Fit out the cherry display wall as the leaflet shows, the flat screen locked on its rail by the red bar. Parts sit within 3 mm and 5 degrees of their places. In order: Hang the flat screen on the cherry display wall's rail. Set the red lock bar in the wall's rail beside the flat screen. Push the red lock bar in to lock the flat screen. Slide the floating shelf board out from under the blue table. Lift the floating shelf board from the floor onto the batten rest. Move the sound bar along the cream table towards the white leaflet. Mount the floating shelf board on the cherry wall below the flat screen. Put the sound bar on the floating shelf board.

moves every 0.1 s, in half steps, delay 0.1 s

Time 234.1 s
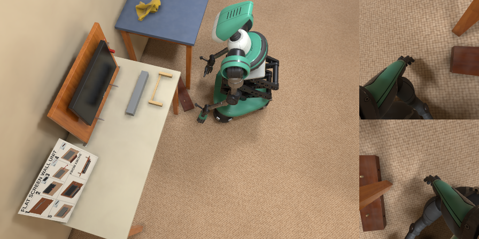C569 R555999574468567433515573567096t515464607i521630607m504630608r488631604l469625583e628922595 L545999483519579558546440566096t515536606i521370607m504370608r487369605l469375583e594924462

B517500437
B514500446
B512500455
B509500465
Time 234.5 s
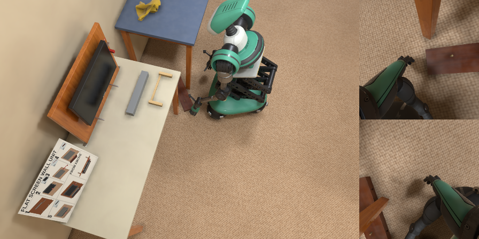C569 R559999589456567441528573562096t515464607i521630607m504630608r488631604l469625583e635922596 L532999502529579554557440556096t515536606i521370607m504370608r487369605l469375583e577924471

B506500475
B503500487
B504500495
B509501499
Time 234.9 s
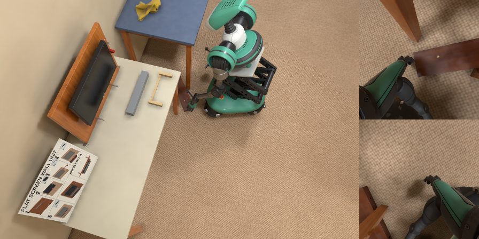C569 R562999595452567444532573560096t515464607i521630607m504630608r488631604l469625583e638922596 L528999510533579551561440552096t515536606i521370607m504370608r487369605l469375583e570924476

B519501499
B528501498
B535501497
B538501497
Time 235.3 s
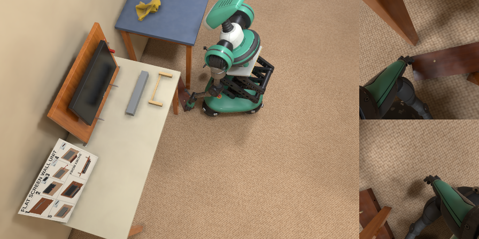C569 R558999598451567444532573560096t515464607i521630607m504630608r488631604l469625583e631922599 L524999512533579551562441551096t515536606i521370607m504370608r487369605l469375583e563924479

B538501497
B534501497
B528501497
B520501498
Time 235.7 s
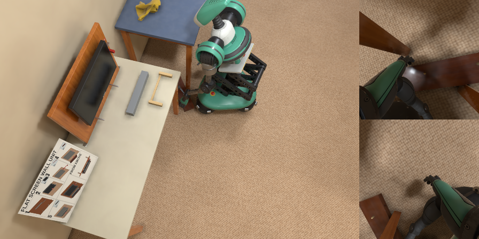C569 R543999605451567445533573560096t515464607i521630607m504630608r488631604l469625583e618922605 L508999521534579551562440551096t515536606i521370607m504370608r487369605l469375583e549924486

B511501499
hold
hold
hold
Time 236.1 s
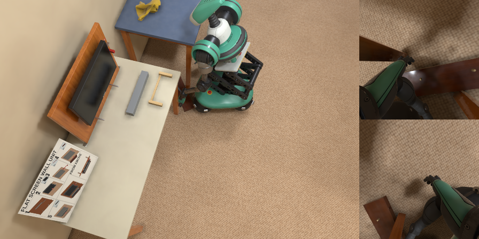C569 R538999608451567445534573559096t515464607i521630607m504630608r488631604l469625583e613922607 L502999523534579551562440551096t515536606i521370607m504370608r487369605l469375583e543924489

hold
hold
hold
L499502506499498498500
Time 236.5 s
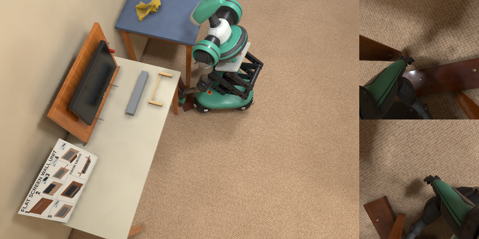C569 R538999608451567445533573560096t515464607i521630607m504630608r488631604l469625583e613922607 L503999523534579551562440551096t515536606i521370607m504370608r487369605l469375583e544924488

L497506511499494498500
L496510519500490496500
L494514525499486494500
L494520525499486494500
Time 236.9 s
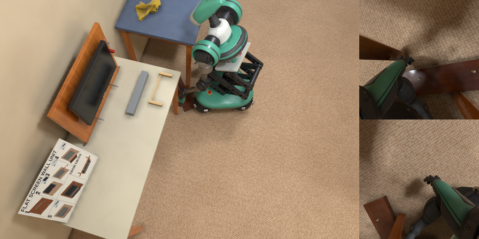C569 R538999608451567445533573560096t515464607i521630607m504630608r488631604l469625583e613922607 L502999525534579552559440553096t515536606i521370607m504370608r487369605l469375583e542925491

L496522519500490496500
L499524510
L502524503
L506518501
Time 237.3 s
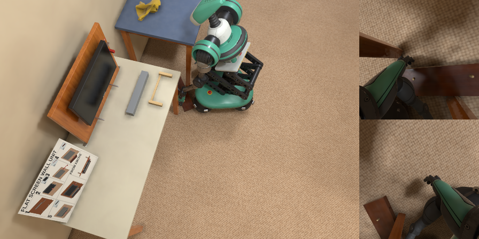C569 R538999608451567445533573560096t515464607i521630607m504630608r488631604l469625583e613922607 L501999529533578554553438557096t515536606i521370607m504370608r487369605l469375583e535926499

L507510503500500500500
L508504502
L507502503
L504500502501500497500
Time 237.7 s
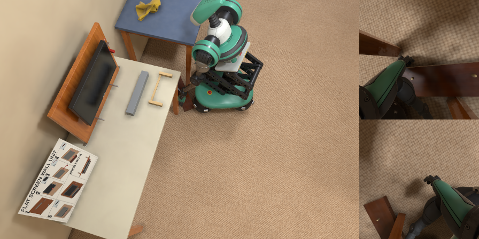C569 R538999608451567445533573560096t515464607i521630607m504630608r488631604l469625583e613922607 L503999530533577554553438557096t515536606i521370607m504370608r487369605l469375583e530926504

hold
L500500500500500500500
hold
hold
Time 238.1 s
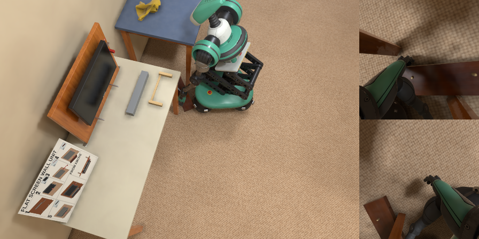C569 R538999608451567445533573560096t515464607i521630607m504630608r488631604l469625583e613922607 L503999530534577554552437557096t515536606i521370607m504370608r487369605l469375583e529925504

hold
B499499500
B498498501
B496498502
B495497503
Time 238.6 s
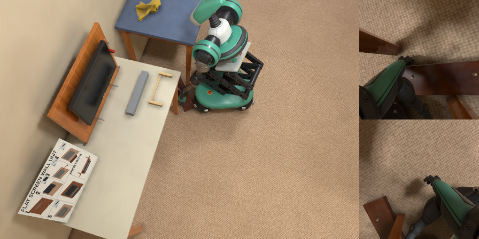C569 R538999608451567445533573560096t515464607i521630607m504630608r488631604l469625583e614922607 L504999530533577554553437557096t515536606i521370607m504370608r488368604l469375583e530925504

Lr500501500 B493496503
Lr499502501 B493494504
L503500498r498503502 B492494504
Lr496505503 B492494505
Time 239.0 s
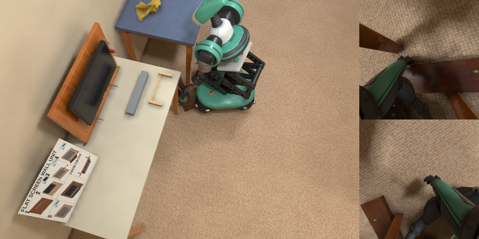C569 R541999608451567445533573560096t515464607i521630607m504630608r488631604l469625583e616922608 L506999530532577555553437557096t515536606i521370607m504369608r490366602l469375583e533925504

Lr496506504 B491494504
B492494504
Lr495507505 B492495504
B493495504
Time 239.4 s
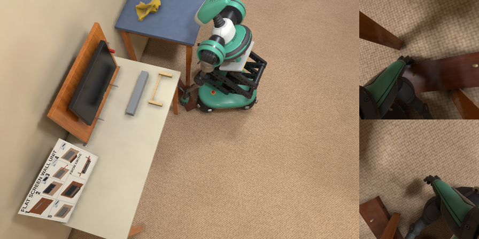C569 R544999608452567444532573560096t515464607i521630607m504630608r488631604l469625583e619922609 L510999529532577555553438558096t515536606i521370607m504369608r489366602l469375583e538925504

Lm499502501r495507505 B494496503
Lr495508505 B496497502
Lr495508505 B497498501
Lr496508505
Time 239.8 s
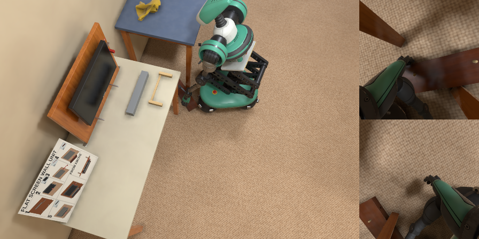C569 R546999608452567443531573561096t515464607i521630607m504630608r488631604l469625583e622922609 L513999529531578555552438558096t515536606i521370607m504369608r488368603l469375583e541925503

Lr496508505 B495495503
Lr497507505 B488487508
Lm501500500 B480478512
Lr497508506 B479477512
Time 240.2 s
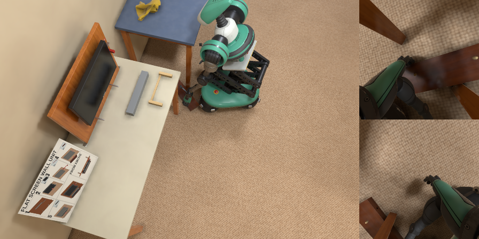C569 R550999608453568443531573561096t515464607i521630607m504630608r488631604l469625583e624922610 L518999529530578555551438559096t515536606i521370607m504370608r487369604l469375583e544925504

B485484509
B493491505
B493489506
Lm499500500r499505503 B488479510
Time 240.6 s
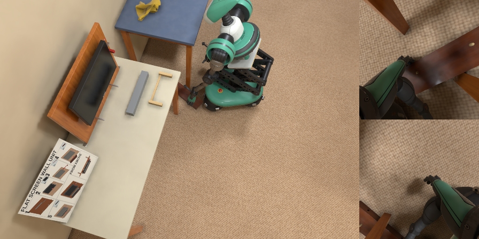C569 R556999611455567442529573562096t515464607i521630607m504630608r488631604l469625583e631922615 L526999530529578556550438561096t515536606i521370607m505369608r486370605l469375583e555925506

Lr499506504 B483471513
Lm499502501r500505503 B484472511
B490483507
Li500503501r501503502
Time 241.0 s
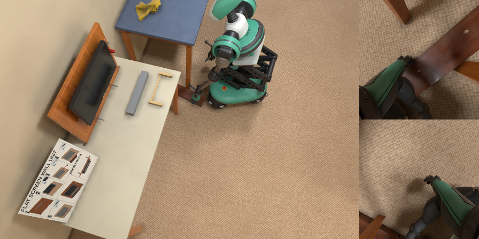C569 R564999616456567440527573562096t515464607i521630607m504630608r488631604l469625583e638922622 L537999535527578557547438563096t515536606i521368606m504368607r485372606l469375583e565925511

Li500503502r501502501
Li500503502m500502501r502501500
Li500503502m500502501r502500500
Lr502499499
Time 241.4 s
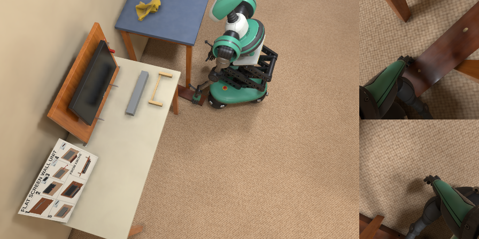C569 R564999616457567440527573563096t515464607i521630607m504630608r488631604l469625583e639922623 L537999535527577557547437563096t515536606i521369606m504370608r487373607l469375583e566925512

Lr501498499
Lm500501501r500497498
L501498502
hold
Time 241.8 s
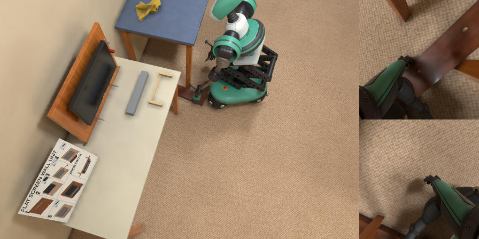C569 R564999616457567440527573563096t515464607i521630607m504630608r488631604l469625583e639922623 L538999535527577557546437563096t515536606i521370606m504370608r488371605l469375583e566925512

Li501503502r500499499
L500500500500498500500
L495498498503494501500m500499499
L487496495506486504500
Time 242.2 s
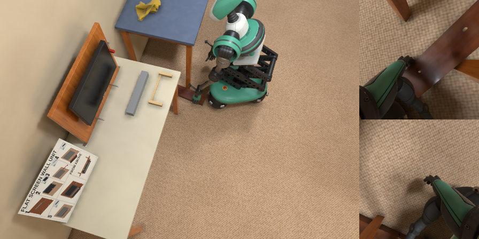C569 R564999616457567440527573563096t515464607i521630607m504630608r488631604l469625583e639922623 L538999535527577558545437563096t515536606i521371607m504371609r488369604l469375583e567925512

L479496494510474502500i500501501
L475496494511462499500i500499500
L471494496510454497500i500498499
L474494497510450497500
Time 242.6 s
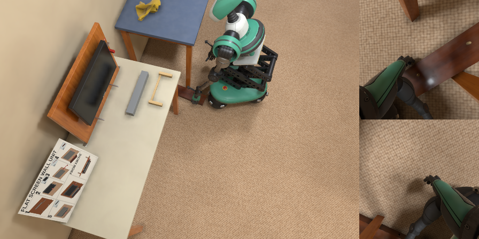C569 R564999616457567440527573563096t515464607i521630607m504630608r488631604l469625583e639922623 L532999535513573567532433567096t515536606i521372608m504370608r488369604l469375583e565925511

L475494494510450497500
L476496492511450499500
L477496489511450499500
L480494490509454500500
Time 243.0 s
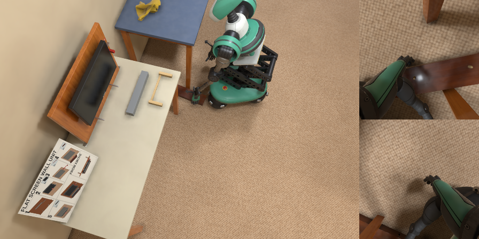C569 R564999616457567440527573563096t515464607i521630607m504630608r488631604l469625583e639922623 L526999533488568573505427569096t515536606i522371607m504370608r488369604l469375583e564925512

L483494493506464499500
L488496495504476500500
L494498496503488501500
hold
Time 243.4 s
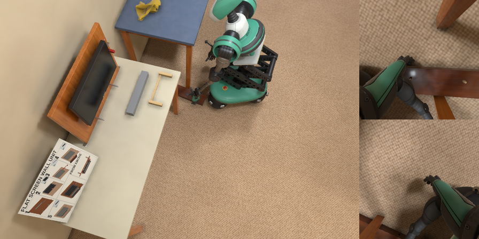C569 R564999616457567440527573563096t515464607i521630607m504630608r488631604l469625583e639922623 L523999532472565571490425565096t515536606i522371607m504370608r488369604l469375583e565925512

hold
L500500500
hold
hold
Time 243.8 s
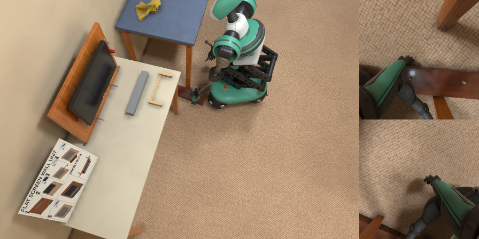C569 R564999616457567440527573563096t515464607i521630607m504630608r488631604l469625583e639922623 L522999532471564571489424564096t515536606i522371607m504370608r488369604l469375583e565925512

hold
B500499500
B499498501
B499496502
B498494503
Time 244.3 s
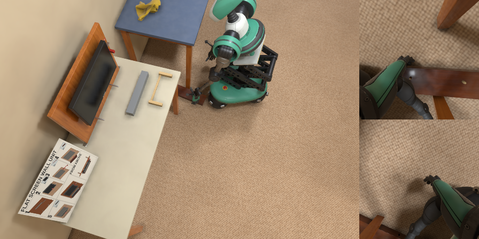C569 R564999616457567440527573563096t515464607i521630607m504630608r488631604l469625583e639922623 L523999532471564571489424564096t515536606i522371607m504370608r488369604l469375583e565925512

B498493504
B498492504
Lr498501501 B498491505
B497490505
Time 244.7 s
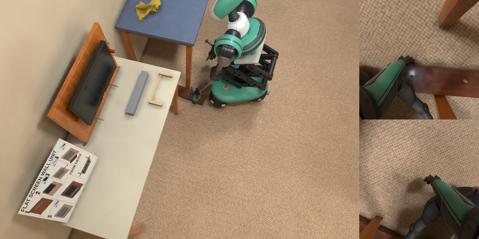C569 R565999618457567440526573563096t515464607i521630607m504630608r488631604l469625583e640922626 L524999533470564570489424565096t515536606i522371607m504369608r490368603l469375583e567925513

Lr496502502 B497490505
B497490505
Lr495504504 B497490506
Lr494505504 B497490505
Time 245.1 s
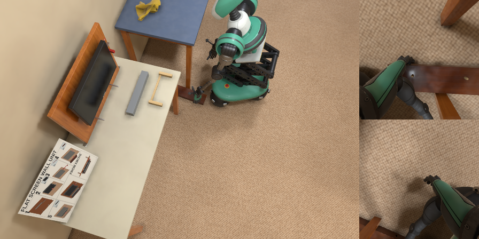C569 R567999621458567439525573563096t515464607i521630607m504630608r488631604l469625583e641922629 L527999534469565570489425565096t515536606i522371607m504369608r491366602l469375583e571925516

Lr494506505 B497491505
Lr493507505 B498492504
Lr493507505 B498493504
Lr492508505 B498494503
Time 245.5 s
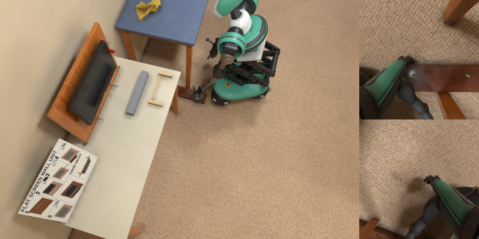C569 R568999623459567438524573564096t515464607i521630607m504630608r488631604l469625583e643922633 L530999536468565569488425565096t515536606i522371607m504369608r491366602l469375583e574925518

B498495502
Lr492508505 B499497501
Lr493508505 B500498501
B499496502
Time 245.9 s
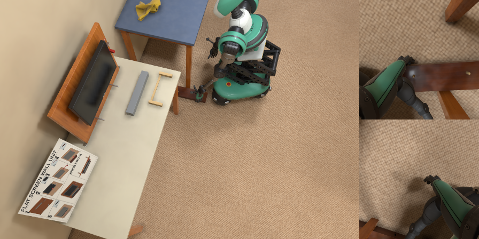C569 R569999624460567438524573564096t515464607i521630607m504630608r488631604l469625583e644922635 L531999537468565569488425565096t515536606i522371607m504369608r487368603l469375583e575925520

B498492505
Lr495508505 B497490505
B498492504
B498487507
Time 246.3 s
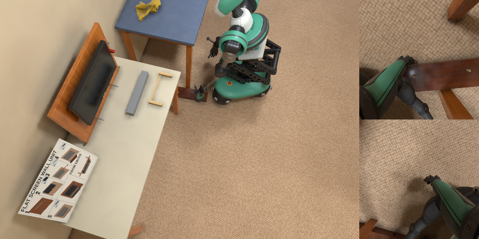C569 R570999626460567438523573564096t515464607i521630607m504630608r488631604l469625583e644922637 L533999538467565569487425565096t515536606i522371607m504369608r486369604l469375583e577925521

Lr496508505 B497475514
Lr496508506 B496464520
B495463520
B496473515
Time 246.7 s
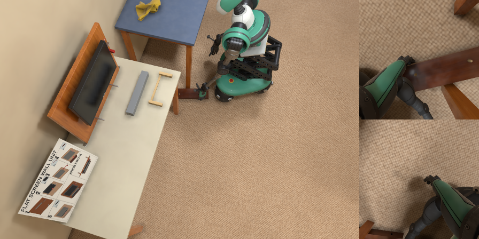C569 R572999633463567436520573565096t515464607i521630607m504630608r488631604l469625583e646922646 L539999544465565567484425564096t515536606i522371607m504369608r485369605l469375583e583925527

B499486508
Lr497508505 B501487508
B502475514
Lr498509505 B502462520
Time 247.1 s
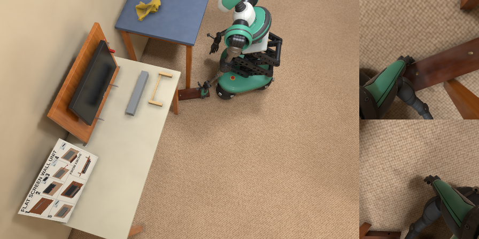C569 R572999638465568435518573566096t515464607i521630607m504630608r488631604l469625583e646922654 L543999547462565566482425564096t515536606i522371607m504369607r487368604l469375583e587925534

Lm500501501 B502460520
B501470515
Lm500502502 B501485508
Li499500500r500506503 B502488507
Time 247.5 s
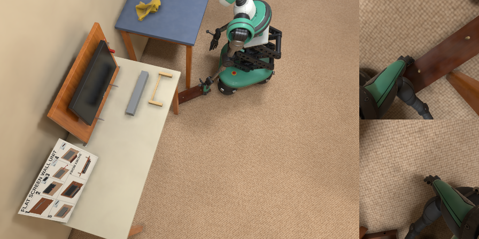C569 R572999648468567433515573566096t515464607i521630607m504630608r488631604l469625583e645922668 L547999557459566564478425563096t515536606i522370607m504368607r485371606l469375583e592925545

Lr500505503 B505477512
Lm500503501r500505503 B508463518
Lr500505504 B509459518
Li499503502m500504502r501504503 B507468514
